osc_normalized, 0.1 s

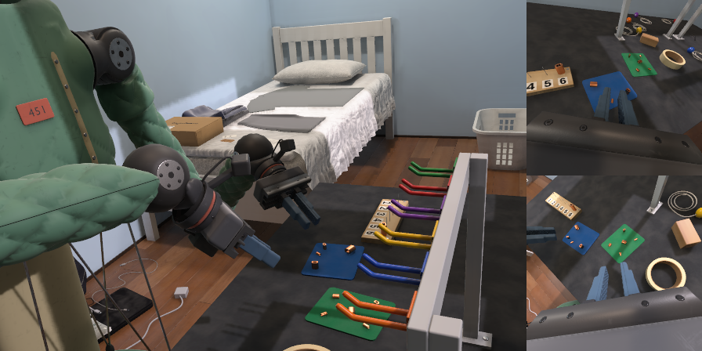R 677 -131 138, 42 50 -76, 77 -64 0, 23. L 648 114 69, 76 -44 -49, -50 -86 0, 15. Camera 988 -684 504, -44 82 -36, 89 43 -11

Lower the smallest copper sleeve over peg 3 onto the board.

[0.000, -0.001, 0.000, 0.000, 0.000, 0.000, 0.58, 0.016, -0.011, -0.042, 0.000, 0.000, 0.000, 0.73]
